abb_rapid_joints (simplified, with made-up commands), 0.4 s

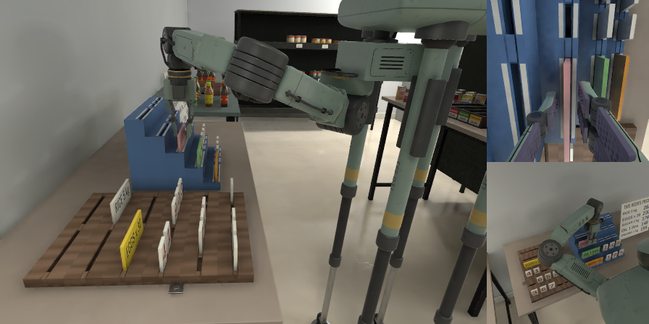R joints -47 109 78 109 68 94 24, 661 -91 135, 0 0 -100, -100 0 0, 24. Torso joints 598. Base. Camera 540 790 400, -6 -92 -38, -100 6 3
MoveAbsJ [-46.6,109.0,78.3,109.3,68.1,94.2,24.3], v10, fine, tool0;
g_MoveTo 24.0;
Set_torso [597.8];
Set_base [0.0,0.0,0.0];

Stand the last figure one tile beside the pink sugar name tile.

MoveAbsJ [-49.3,111.5,73.6,106.4,64.4,98.5,27.7], v150, fine, tool0;
